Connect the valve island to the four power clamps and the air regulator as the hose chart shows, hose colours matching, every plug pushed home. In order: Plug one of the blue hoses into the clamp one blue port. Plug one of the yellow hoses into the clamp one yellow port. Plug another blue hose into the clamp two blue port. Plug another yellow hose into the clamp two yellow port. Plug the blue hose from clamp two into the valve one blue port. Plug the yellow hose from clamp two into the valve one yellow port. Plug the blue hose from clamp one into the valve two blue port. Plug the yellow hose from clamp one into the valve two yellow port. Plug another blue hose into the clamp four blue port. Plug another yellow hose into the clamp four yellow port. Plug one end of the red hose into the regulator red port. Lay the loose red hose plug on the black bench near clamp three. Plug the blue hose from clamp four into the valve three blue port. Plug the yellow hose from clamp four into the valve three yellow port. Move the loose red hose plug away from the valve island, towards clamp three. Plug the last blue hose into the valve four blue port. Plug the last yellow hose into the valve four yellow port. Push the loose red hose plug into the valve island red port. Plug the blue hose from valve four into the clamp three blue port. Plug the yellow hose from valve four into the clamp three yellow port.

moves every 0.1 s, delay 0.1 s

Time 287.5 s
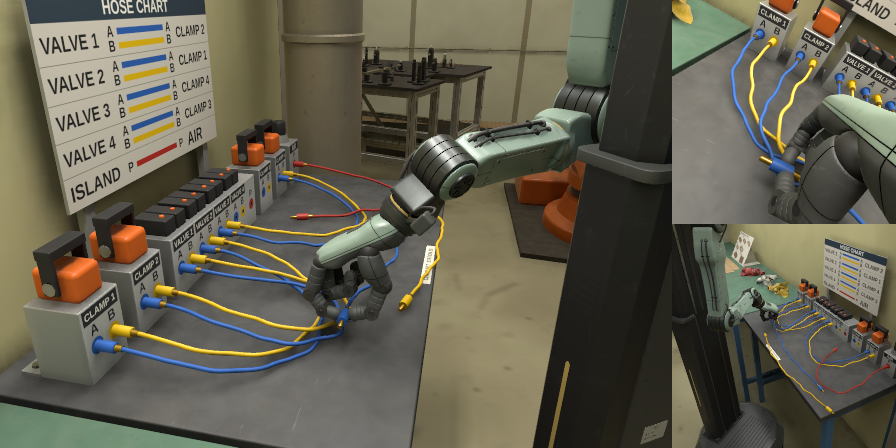C523 R498607418495598482408503540001t522541627i525568630m508553575r487551567e604546466

R465484544500525499500t503516492i503485490m500501500
R464488546500523499500t504519491i504483489
R464491547500520498500t504521489i504481487m500500501r500500501
R466493546501518499500
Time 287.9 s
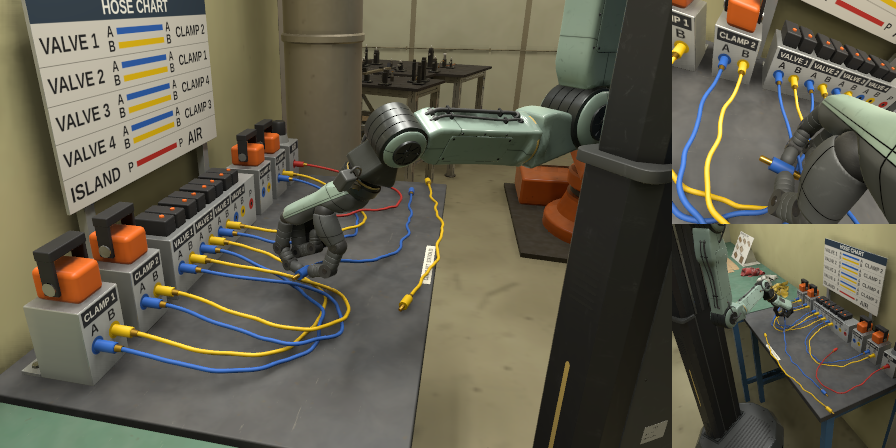C523 R484601436491598482425505566000t522542627i525568630m508554575r487552566e594547460

R469494542501518499500i504481488
R475496537500519499500t505520490
R482497531500520499500
R489499526498519498500
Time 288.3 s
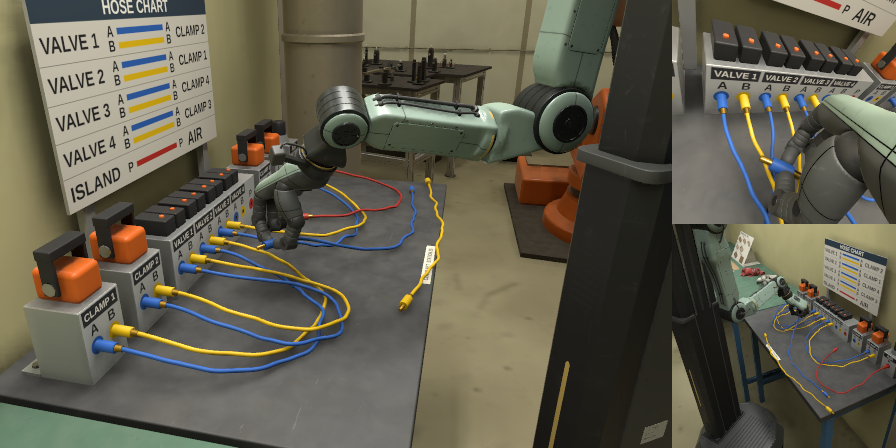C523 R471599455489598484450508586000t522542627i525568630m508554575r487552567e581546458

R495502524496518497500
R498503527494518496500t505519490i504482488
R499503534492519497500t504515493i503486491r500501499
R499503541491521498500t504517492i503484490
